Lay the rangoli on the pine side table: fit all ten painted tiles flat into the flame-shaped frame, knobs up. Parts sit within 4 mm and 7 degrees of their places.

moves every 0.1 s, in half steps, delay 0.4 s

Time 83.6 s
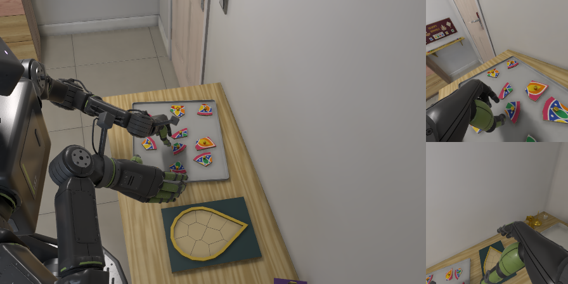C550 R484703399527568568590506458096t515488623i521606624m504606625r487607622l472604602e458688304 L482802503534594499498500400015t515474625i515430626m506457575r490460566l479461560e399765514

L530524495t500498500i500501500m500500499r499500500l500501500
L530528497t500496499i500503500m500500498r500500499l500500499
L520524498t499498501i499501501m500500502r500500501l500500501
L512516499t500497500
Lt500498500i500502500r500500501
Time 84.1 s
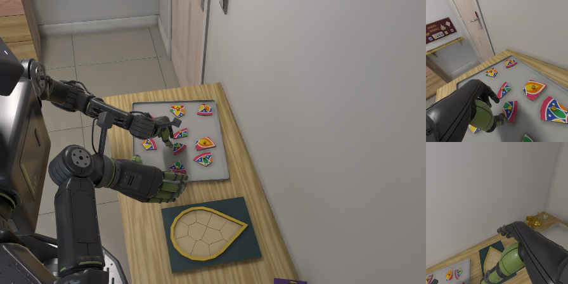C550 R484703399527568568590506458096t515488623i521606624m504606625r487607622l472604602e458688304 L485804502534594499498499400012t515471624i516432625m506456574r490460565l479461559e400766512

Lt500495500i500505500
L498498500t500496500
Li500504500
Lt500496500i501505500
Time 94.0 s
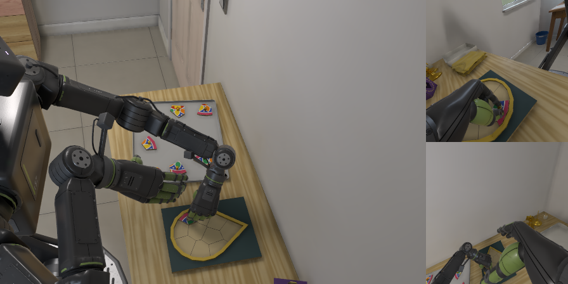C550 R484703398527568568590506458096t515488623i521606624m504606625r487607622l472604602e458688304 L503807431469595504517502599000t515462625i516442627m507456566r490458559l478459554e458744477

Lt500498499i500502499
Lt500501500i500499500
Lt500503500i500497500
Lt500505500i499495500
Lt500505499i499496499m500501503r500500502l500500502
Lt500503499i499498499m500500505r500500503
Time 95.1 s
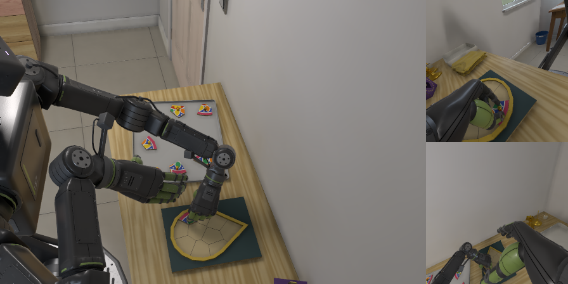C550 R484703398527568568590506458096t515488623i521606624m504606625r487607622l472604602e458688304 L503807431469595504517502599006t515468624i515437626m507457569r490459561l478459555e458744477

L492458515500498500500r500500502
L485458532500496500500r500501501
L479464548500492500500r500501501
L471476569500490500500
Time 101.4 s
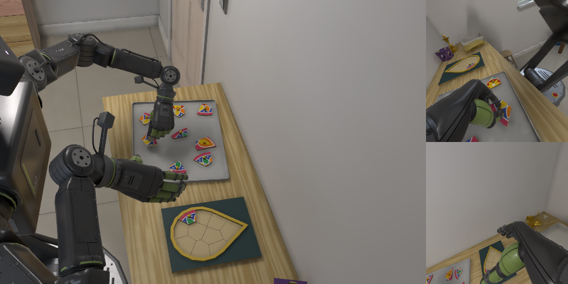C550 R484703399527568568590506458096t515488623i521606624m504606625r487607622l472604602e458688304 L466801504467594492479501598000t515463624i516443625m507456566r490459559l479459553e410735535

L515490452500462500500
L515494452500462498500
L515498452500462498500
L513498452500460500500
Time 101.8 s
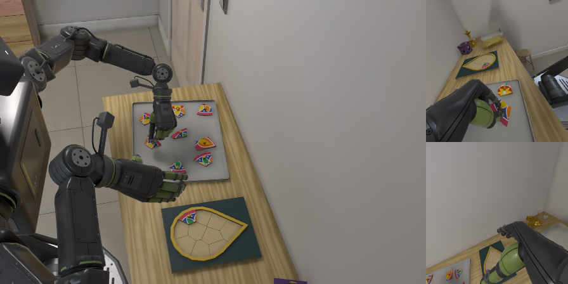C550 R484703399527568568590506458096t515488623i521606624m504606625r487607622l472604602e458688304 L469796496470594483453500588000t515463624i516443625m507456566r490459559l479459553e404731538

L513498452500460500500
L513498452500460500500
L515498452500462500500
L515498450500462500500
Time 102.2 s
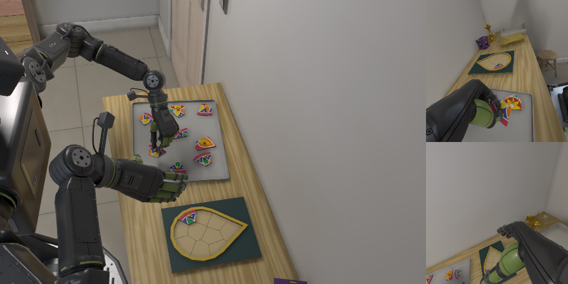C550 R484703399527568568590506458096t515488623i521606624m504606625r487607622l472604602e458688304 L473795485476594476430500571000t515463624i516443625m507456566r490459559l479459553e401729539

L513498450500460500500
L513498450500460500500
L515496450500460498500
L517496452500460498500
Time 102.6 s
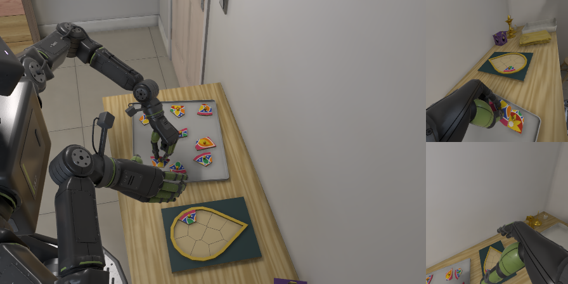C550 R484703399527568568590506458096t515488623i521606624m504606625r487607622l472604602e458688304 L477795475484594470412500548000t515463624i516443625m507456566r490459559l479459553e401730539

L515498452500460500500
L515500452500460500500e520564456
L515498452502460500500e523566447
L515498452502460500500e526568439
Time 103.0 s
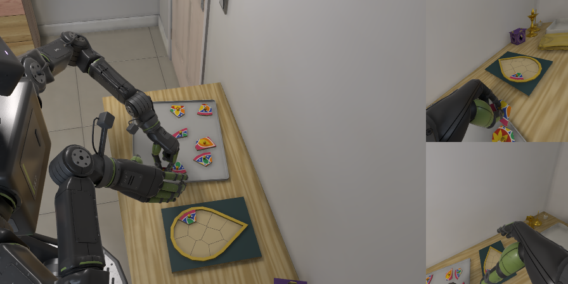C550 R484703399527568568590506458096t515488623i521606624m504606625r487607622l472604602e458688304 L480795464493594466402500521000t515463624i516443625m507456566r490459559l479459553e403737535

L515498450500460498500e527568431
L513498450500460498500
L513498450500462500500
L513498450500462500500
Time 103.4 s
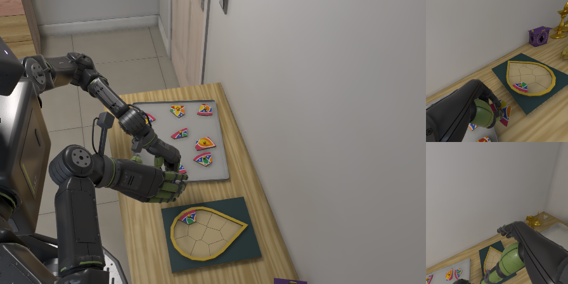C550 R484703399527568568590506458096t515488623i521606624m504606625r487607622l472604602e458688304 L484795454503594466400499491000t515463624i516443625m507456566r490459559l479459553e407751526

L515498450502462500500
L515498450502462500500
L515498450500460500500e535526408
L513500450500460500500e533518410
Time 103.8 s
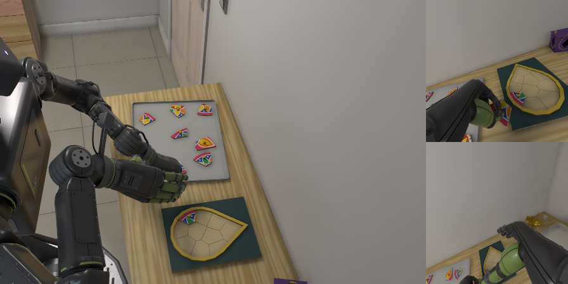C550 R484703399527568568590506458096t515488623i521606624m504606625r487607622l472604602e458688304 L488795443513594468408500462000t515463624i516443625m507456566r490459559l479459553e413765510

L511504455500462500500
L512510457500464500500
L510518465502470500500
L507524471500474500500t500498500i500502500
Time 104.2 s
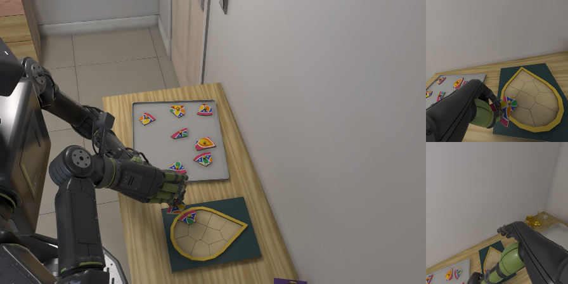C550 R484703398527568568590506458096t515488623i521606624m504606625r487607622l472604602e458688304 L492795432522594473423500436000t515463624i516443625m507456566r490459559l479459553e420773489

L504528481500482500500t500499500i500501500m500500501l500501501
L501528490500488500500t500500501i500500501m499500508r500501507l500502506
L500520496t500498501i500501501
L500512498i500502501
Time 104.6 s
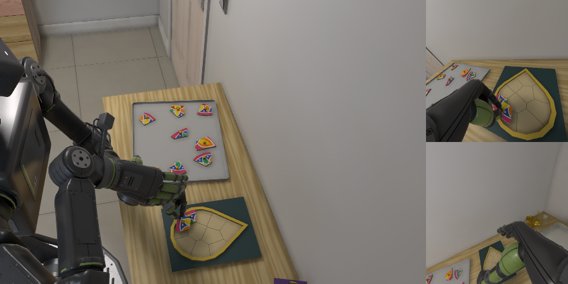C550 R484703398527568568590506458096t515488623i521606624m504606625r487607622l472604602e458688304 L495797423528594480442500418000t516459623i517447624m507456566r490459559l479459553e424775471

L498506500i500503500
Lt500495498i501506498m500500499r500500499l501500500
L498498502t500493498i501507498m500500497r500500497l501500497
Lt500494498i501505498
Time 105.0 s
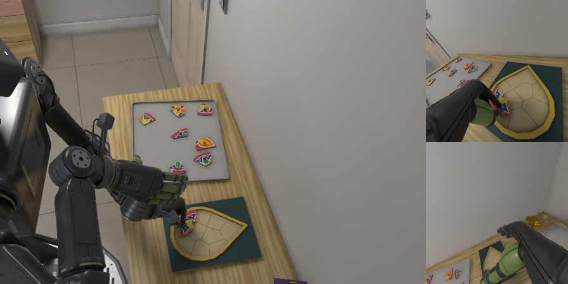C550 R484703398527568568590506458096t515488623i521606624m504606625r487607622l472604602e458688304 L496803420529594483451500413000t515460624i516446625m506457572r490460564l478461558e424776465

L498496502t500495499m500500497
L496486504500504498500t500500499i500500499m500500499l500499500
L493476511497506494500t500508500i499491500m500500502r500500502l500500502
L488474523495512492500t500514500i498486500m500500503
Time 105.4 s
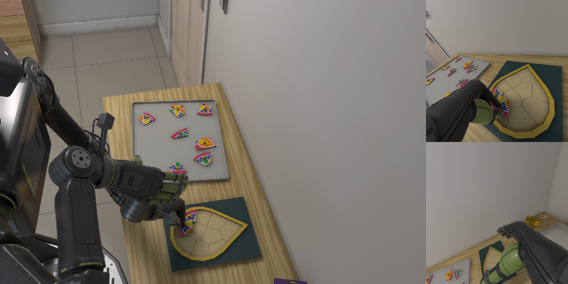C550 R484703398527568568590506458096t515488623i521606624m504606625r487607622l472604602e458688304 L496804420529594483451500413000t515459624i516448626m506456573r490460565l479461559e424776465

L487476532493518489500t500514500i499487500r500500502
L485484532493518489500t500509500m500500502r500500501l500500501
L487494530493514491500l500500501
L490498519495510494500
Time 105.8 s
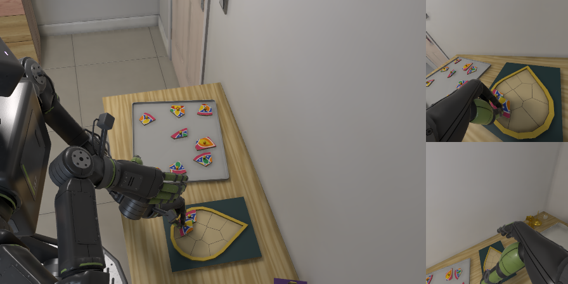C550 R484703398527568568590506458096t515488623i521606624m504606625r487607622l472604602e458688304 L496801421531593482449500414000t515460624i516446625m506456571r490460564l479460557e423776467

L495498511
L496498504
hold
hold
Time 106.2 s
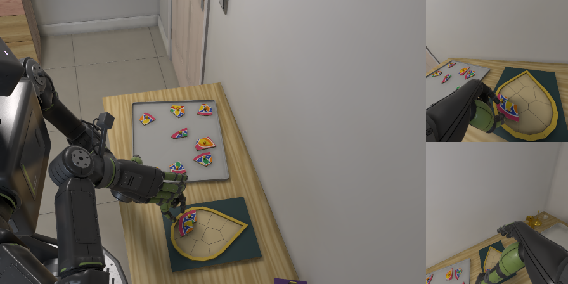C550 R484703398527568568590506458096t515488623i521606624m504606625r487607622l472604602e458688304 L493798427535590473439500421013t515473624i516434625m506456574r490460566l479461559e417777479

hold
hold
hold
L498498504
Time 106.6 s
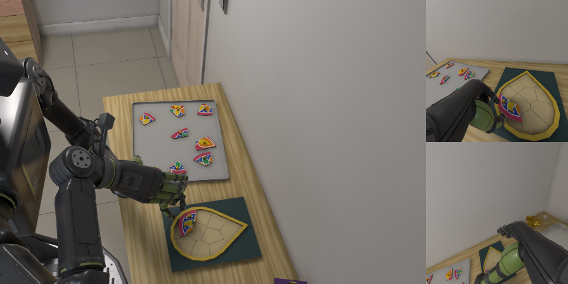C550 R484703398527568568590506458096t515488623i521606624m504606625r487607622l472604602e458688304 L493798428535589472437500422014t515474624i516433625m506456575r490460566l479461559e416777482

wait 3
L502502496502502496500t500497500i500501500
L509506489505502493500t500493499i500505499m500500498r500499498l500500499
L512512483509500491500t500498500i500501500m500500499r500500501l501500500
L516518482511500489500t500495499i500505499m500500498r500500499l500500499e514498482
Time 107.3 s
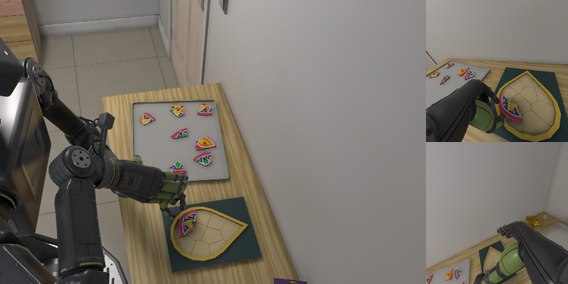C550 R484703398527568568590506458096t515488623i521606624m504606625r487607622l472604602e458688304 L493798428535589472437500422014t515474624i516433625m506456575r490460566l479461559e416777482

L516524482511500489500t500501500i500499500m500500501r500500501l500500501e512498485
L515526486509500491500t500496499i500504499m500500499r500500498l500500499
L507520491t500498501i500502501m500500501r500500501l500500501
L502512498502500498500i500502501m500500501
